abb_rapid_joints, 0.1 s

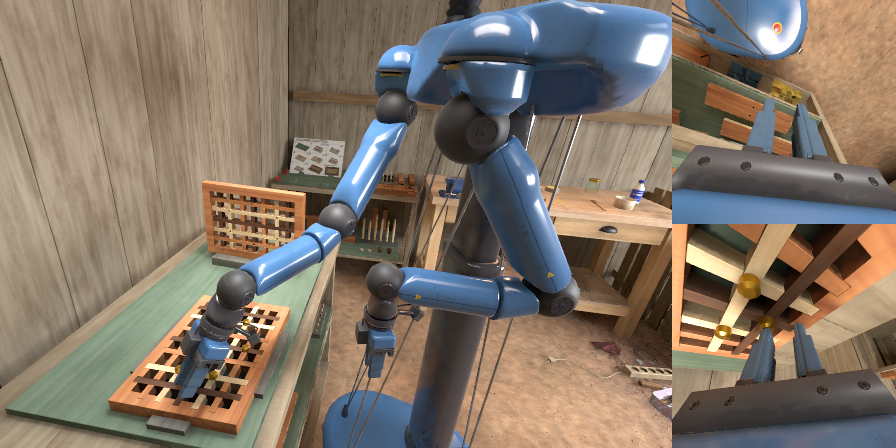R joints -44 35 51 -10 -57 18, 574 222 897, 46 24 -86, -49 87 -1, 25. L joints -9 -42 138 0 -95 9, 180 197 897, 1 0 -100, 0 100 0, 24. Torso joints 756. Base. Camera 361 743 1472, -13 -91 -38, -99 11 6
T_ROB_R: MoveAbsJ [-44.2,34.8,51.4,-9.9,-56.7,18.0], vmax, fine, tool0;
T_ROB_R: g_MoveTo 25.3;
T_ROB_L: MoveAbsJ [-9.5,-42.2,137.6,0.1,-95.2,9.4], vmax, fine, tool0;
T_ROB_L: g_MoveTo 23.9;
Set_torso [756.0];
Set_base [0.0,0.0,0.0];

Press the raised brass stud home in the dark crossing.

T_ROB_R: MoveAbsJ [-43.9,34.8,51.3,-8.5,-57.3,17.3], vmax, fine, tool0;
T_ROB_R: g_MoveTo 24.6;
T_ROB_L: MoveAbsJ [-8.7,-41.9,137.7,0.2,-95.7,8.7], vmax, fine, tool0;
Set_torso [754.8];
Set_base [-0.1,-0.1,0.0];
